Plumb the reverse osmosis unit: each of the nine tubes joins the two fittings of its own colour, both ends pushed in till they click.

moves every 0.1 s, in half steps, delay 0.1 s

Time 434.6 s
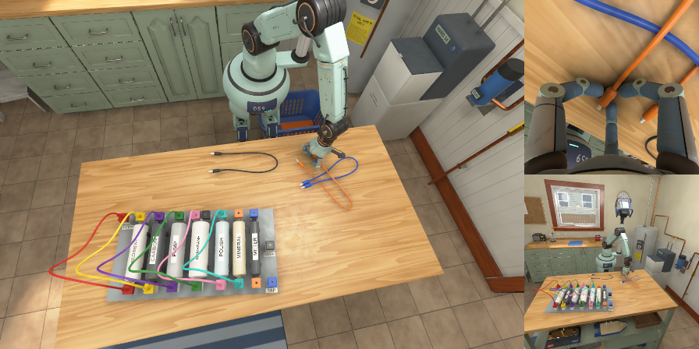C564 R564736386495600507415500448025t500479633i518510632m482510633e540599418

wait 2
Ri501501501
Rt500505500i496498501m505498500
Ri496498500
Rt500505500i496498500m505497500
Rt500499500i496497500m500499500
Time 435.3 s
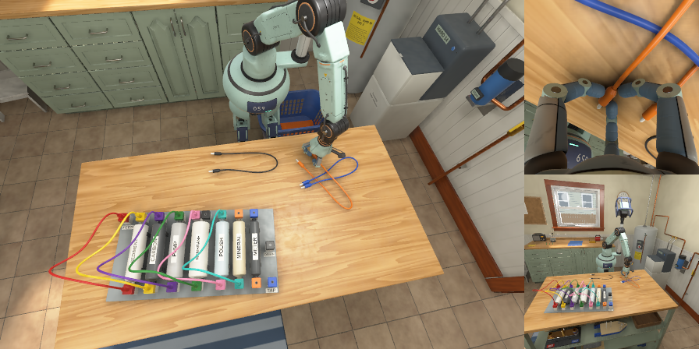C564 R564736386495600507415500448019t500482633i515509633m485509633e539599418

Rt500500499i499499500m501499499
Rt500505496i494496495m508495494
Rt500511493i488493490m514492489
Rt500511493i487492490m513492490
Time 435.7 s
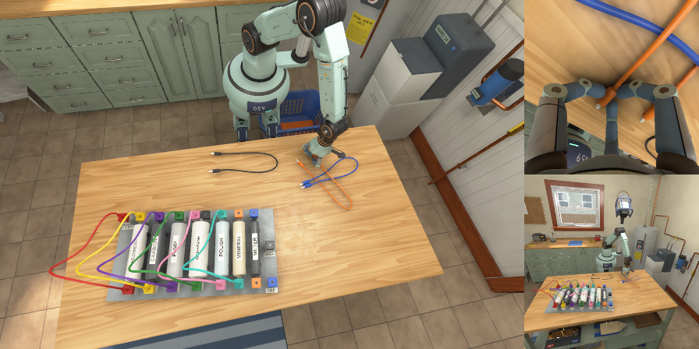C564 R564736386495600507415500448014t500483632i512508631m489507631e540599418

Rt500509495i490493493m509493494
Rt500509496i492493494
R500502500i492493494
Ri491493494
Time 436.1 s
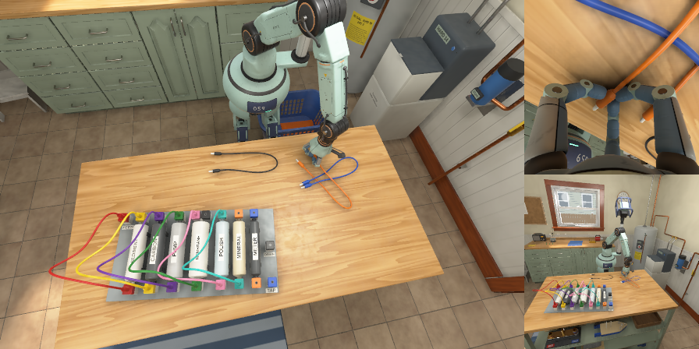C564 R564736386495600507415500448010t500483631i510508630m493507630e540599418

hold
R500502500
hold
hold
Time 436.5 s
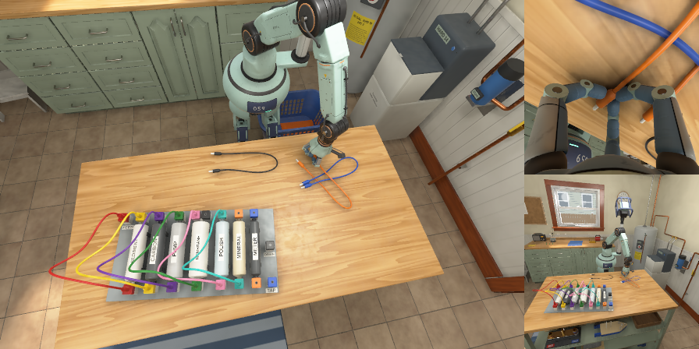C564 R564736386495600507415500448010t500484632i509508631m493507630e540600418

Rt500510495i491492493m508493494
hold
R500498500
R500492500t500511494i490491492m508492492
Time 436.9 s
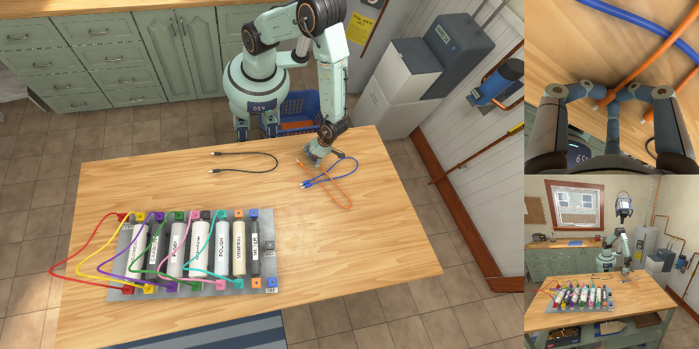C564 R564736386495600507415500448010t500484632i510508631m493507630e540599418

R500484500i490492493m508492493
R500478500
R500472500
R499466502
